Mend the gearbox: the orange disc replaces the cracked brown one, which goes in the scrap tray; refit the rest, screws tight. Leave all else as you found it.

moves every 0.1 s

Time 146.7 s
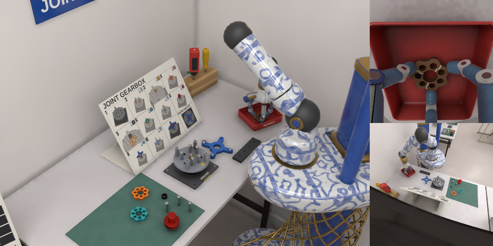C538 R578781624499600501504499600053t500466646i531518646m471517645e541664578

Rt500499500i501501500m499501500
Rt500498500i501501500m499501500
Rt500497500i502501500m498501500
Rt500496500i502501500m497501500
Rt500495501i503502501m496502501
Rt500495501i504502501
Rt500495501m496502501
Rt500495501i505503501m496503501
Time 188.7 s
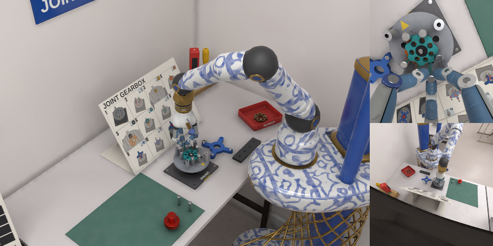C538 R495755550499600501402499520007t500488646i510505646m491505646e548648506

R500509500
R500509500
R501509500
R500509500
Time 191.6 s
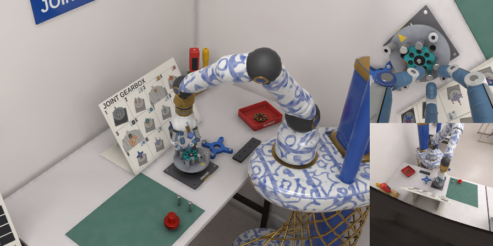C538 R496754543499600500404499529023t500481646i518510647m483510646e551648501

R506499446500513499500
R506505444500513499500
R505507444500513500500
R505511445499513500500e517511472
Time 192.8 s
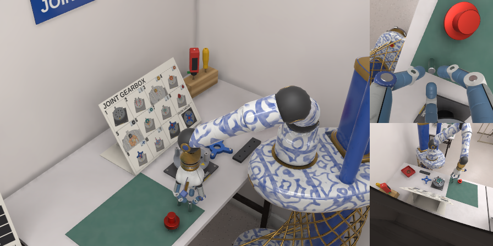C538 R501768494500600500426500567023t500481646i517510647m483510646e566660475

hold
R500501500
R500506500
R499512500500501501500
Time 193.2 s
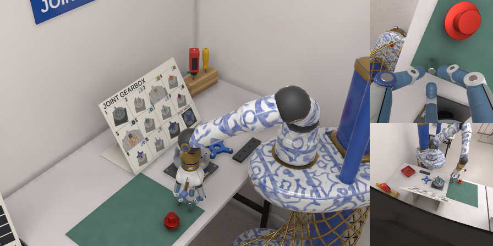C538 R501769494500600500425500567023t500481646i517510647m483510646e565660475

R499513501
R500511501500500500500
hold
R499502500
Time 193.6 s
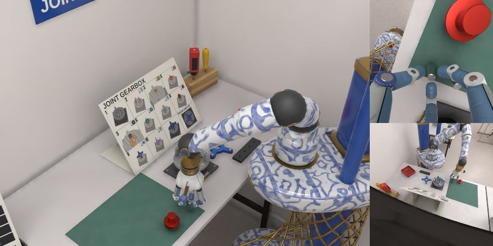C538 R500773494500600500426500567023t500481646i517510647m483510646e563662474

hold
Rt500504500i495497500m504498500
hold
Rt500504500m504498500
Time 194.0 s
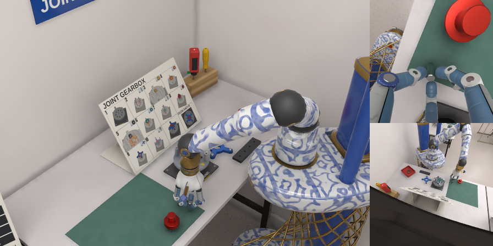C538 R500773494500600500426500567016t500484646i513508647m486508646e563662474

Rt500504500i495497499m504498500
Rt500504500i495497499m504498500
Rt500504500i495497500m504498500
Rt500501499i499499499m501499499
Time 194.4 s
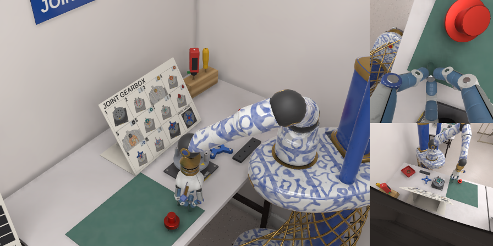C538 R500773494500600500426500567010t500486647i510506647m488507647e563662474

Rt500507496i490494494m510494494
Rt500514492i482489487m518489488
Rt500519489i477487482m523487483
Ri478487484
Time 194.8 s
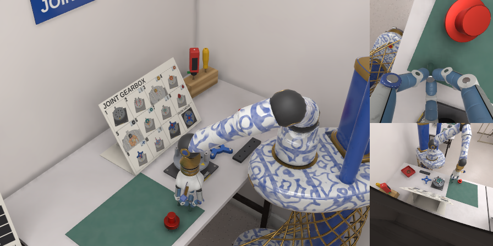C538 R500773494500600500426500567007t500488646i509505646m490506646e563662474

Rt500515492i481489487m519489487
Rt500512494i485491491m515491491
hold
hold
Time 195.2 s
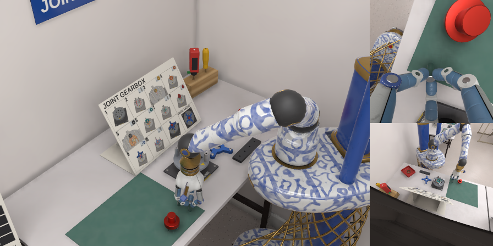C538 R500773494500600500426500567007t500487646i509505646m490506646e563662474

R500495500i485491490m515491490
R500491500
R500487500e507495500
R500486500e507495500
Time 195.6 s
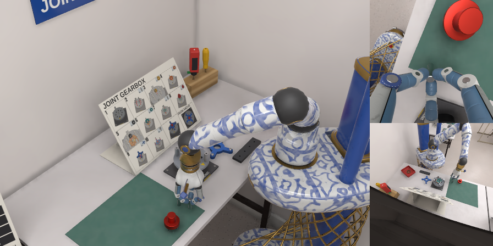C538 R500770494500600500426500567007t500487646i509505646m490506646e564661475

R500490500
R500496500
hold
hold
R500494508
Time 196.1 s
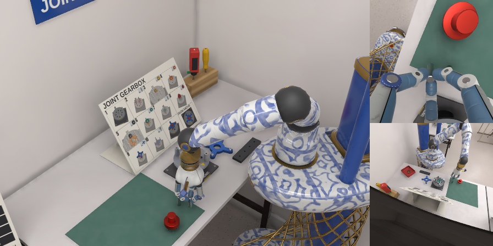C538 R500768494500600500426500567007t500487646i509505646m490506646e565660475

R499488517
R497480527
R496475533
R496473537t500513493i484490489m516490489e498487516
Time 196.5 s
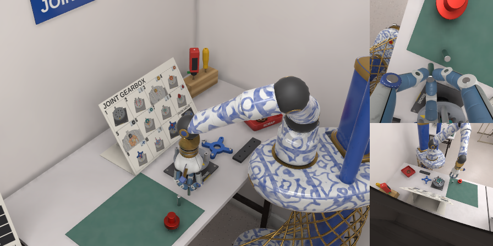C538 R499760504500600500426500567007t500487646i509505646m490506646e565655480

R497472539501500499500t500515492i482489487m518489488
R496472541t500517490i480488485m520488485
R496474543t500518490i479487484m521487485
R496481544501500500500
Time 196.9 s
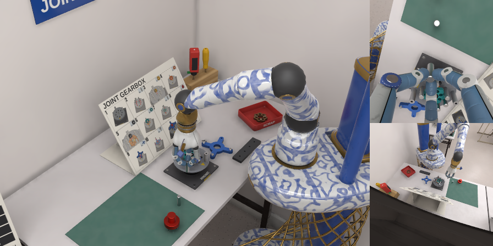C538 R498749521500600500426500567007t500487646i509505646m490506646e563649489

R496489545e485497516
R496501538
R497512527501500499500t500513493i485491490m515491490
R498516514m516491490
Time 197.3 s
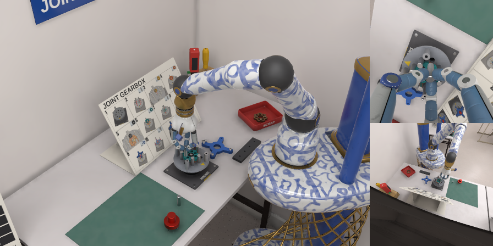C538 R497749537501600501426500567007t500487646i509505646m490506646e556649494

R499516505501500500500t500515492i482489488m518489488
R500510500t500517491i480488486m520488486
Rt500518490i479487485m521487485
Rt500516491i482489487m518489487
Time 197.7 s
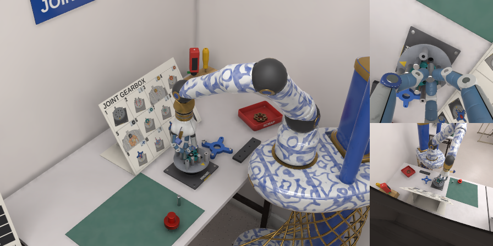C538 R496753538501600502426499567007t500487646i509505646m490506646e553651494

Rt500512494i486491491m515491491
hold
R501501500
R501503500
R500506500
R500508500
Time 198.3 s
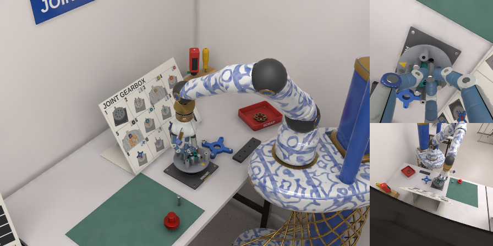C538 R496754538501600502426499567007t500487646i509505646m490506646e552651494

R500509500
R500509501
R500509500
R500509500
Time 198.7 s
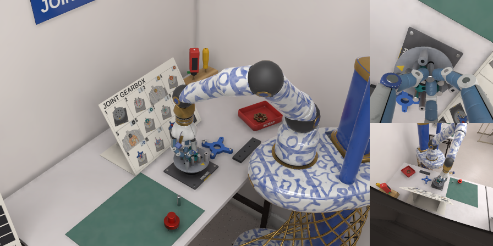C538 R496758538501600502426499567007t500487646i509505646m490506646e550653494

R500508500
R500508500
R500505500
hold
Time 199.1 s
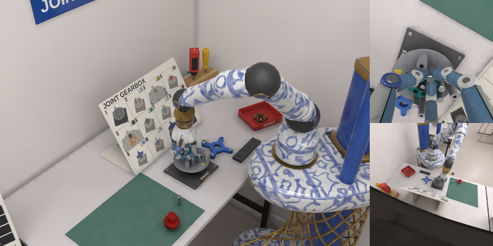C538 R496762538501600502426499567007t500487646i509505646m490506646e549654494

hold
Rt500510495i489493493m511493493
Rt500503499i496498498m504497498
Rt500499500i501500500m499500500
Rt500499500i501501500m499501500
Rt500498500i501501500m499501500
Rt500498500i502501500m498501500
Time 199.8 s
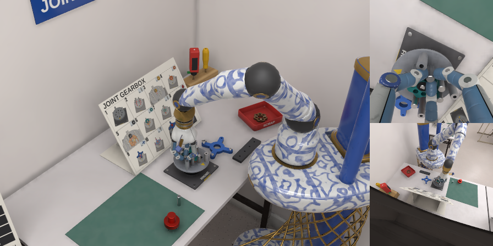C538 R496762538501600502426499567012t500486646i511506646m488507646e549654494

Rt500495500i505503500m496502500
Rt500494500i506503500m496502500
Rt500493500
Rt500494501
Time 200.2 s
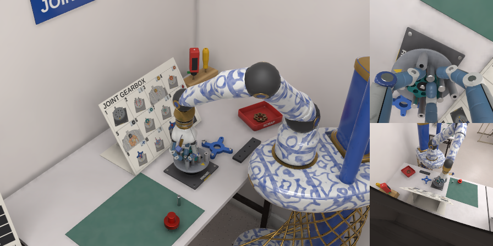C538 R496762538501600502426499567021t500481646i516509646m484509646e549654494

Rt500495501
R500500500
hold
Rt500499500
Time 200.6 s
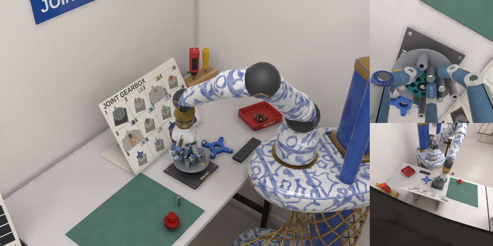C538 R496762538501600502426499567025t500477647i517510646m484509646e549654494

Rt500500501
R500498500t500501500
R500491500
R500483498500501500500t500502500
R499479493500507500500e511496493
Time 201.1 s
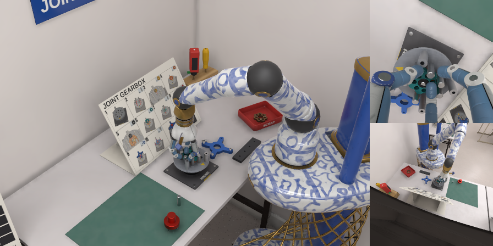C538 R496758538501600502426499567025t500478647i517510646m484509646e551652494

R498481485500514500500t500502500e512501487
R496489473500517500500t500502500e512505481
R495498464499517500500e511509478
R494504459499517500500
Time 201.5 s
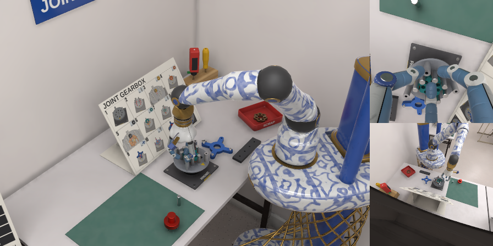C538 R495753528501600501442499581023t500480647i517510646m484509646e556654487

R494509457500517500500
R495513458500517500500
R495517460499517501500
R495520463499516501500
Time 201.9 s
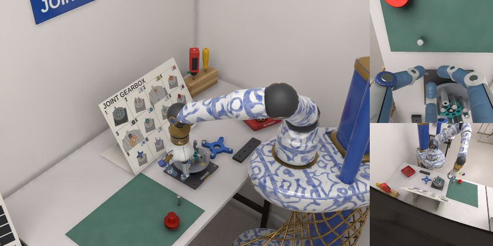C538 R493758510501600501464499593023t500480647i517510646m484509646e559661478

R496521469499515501500e502521482
R497521480499512501500
R499518491499508500500
R500510498499504500500
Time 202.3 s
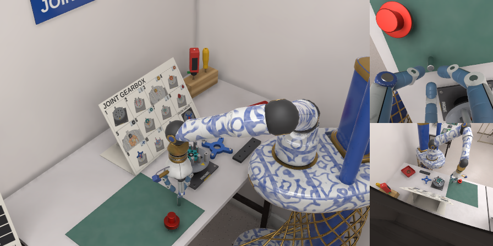C538 R491767501501600500481500598023t500480647i517510646m484509646e558668472

hold
hold
hold
R500507501
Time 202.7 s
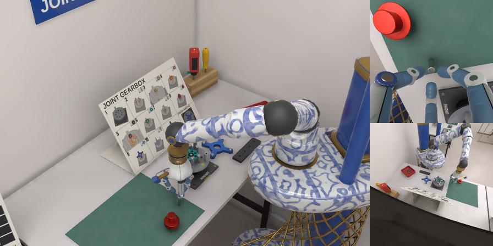C538 R491768501500600500482500598023t500480647i517510646m484509646e558668472

R499513501500500501500
R499514500
R500510500
R501505500
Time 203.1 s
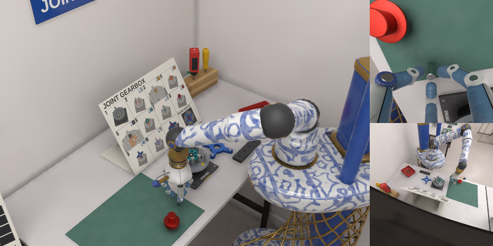C538 R491773501500600500482500598023t500480647i517510646m484509646e556671472

hold
R500500500
Rt500503500i498499500m502499500
Rt500506500i496498500m504498500
hold
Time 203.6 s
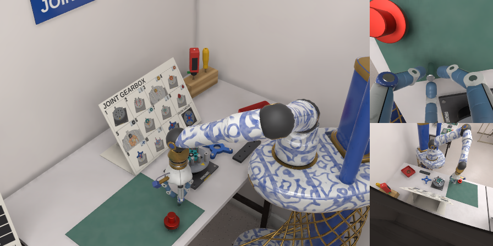C538 R491773501500600500482500598019t500483647i516509647m485509647e556671472

Rt500506500i496498500m504498500
Rt500506500i496498500m504497500
Rt500506500i496498500m504497500
Rt500501500i499499500m501499500
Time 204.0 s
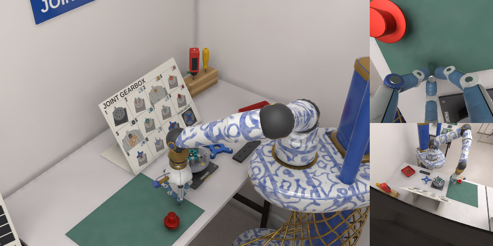C538 R491773501500600500482500598010t500489648i512507647m488507647e556671472

Rt500507495i491494494m510495494
Rt500514491i482489488m518490488
Rt500520487i476486482m524486482
Rt500519489i477487484m523487483
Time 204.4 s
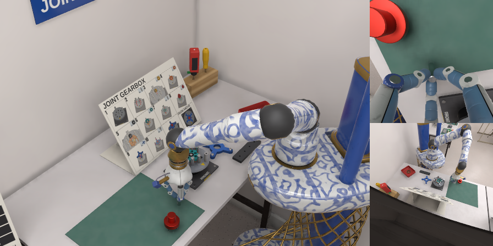C538 R491773501500600500482500598007t500490646i511506646m490506646e556671472

hold
Rt500517490
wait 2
R500496500
R500491500
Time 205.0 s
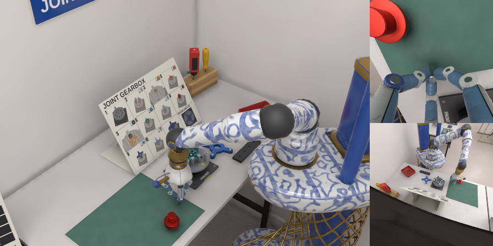C538 R491773501500600500482500598007t500490646i511506646m490506646e556670472

R500486500
R500485500
R500491500
hold
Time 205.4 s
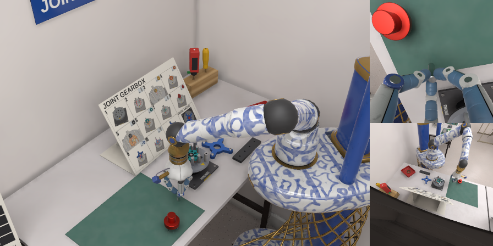C538 R491768501499600500482500598007t500490646i511506646m490506646e558668473

hold
hold
R503492508501499500500e503497500
R507484516e506491503
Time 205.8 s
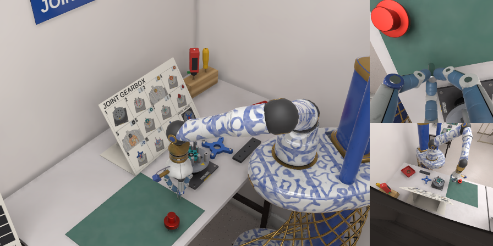C538 R492766503499600501481499598007t500490646i511506646m490506646e559667473

R511475524e508483508
R514470531501500500500
R515466536
R516466537502500499500
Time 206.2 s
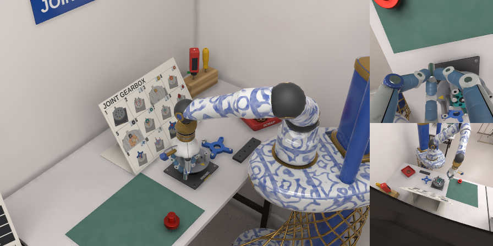C538 R498753516499600501481499598007t500490646i511506646m490506646e563659477

R518471540
R519480543502500499500
R520489547502500500500e500488515
R520496547502500500500
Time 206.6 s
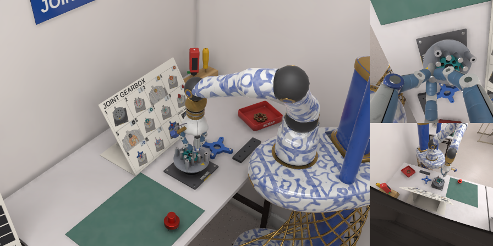C538 R506746534499600503481497598007t500490646i511506646m490506646e565651485

R518504541502500499500
R515511533502500499500
R509516520
R503516507
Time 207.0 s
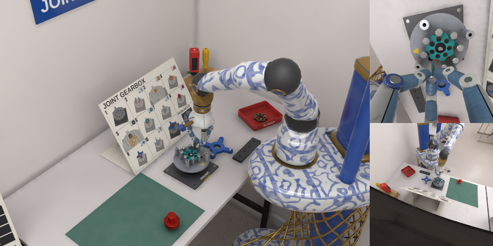C538 R511751546499600504481496598007t500490646i511506646m490506646e561649491

R500511501
R500504500501500500500
hold
hold
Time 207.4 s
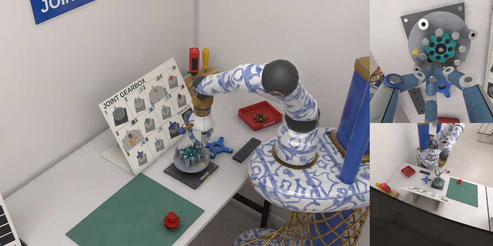C538 R511753545499600505481495598007t500490646i511506646m490506646e559650490

R500501500
R500503500
R500506500
R500508500
